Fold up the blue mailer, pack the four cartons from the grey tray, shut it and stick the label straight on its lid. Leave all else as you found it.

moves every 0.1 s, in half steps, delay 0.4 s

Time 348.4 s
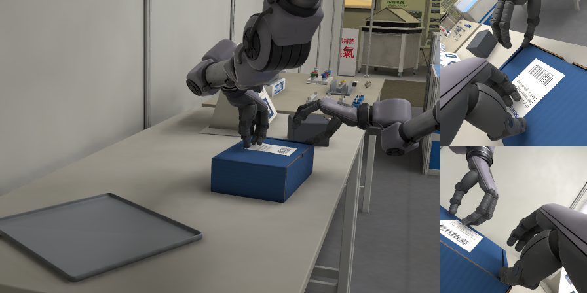C514 R555578611430568521434427519042t515515625i523572626m505572626r487572622l466573609e632532532 L520580589500600501443501418029t515476625i522432625m505431625r487431622l467430609e524519495

R543476492t501519500 L478476457
hold
hold
L500500500
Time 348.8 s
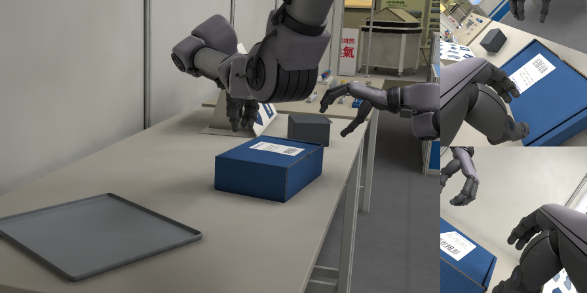C514 R573567608431569521434428520059t514500624i523574626m505574626r487575622l466575609e650534525 L512567573500600501452501412041t515481625i523426625m505425625r487426622l466425609e524529478

Rt500501500
hold
hold
hold
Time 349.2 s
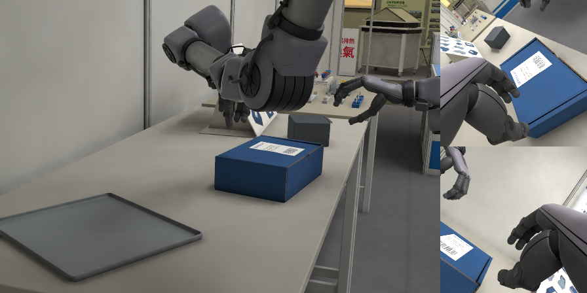C514 R578564607430569521434427520041t515518625i523574626m505574626r487575622l466575609e656534524 L510564567500600500455500411041t515481625i523426625m505425625r487426622l466425609e522530474

hold
hold
hold
hold
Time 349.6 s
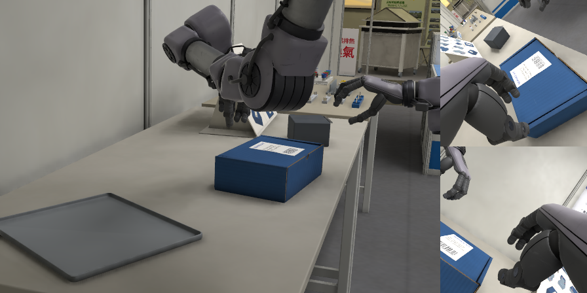C514 R578564607430569521434427520040t515519625i523574626m505574626r487575622l466575609e656534524 L510564567500600500455500411041t515481625i523426625m505425625r487426622l466425609e522530474

hold
hold
hold
hold
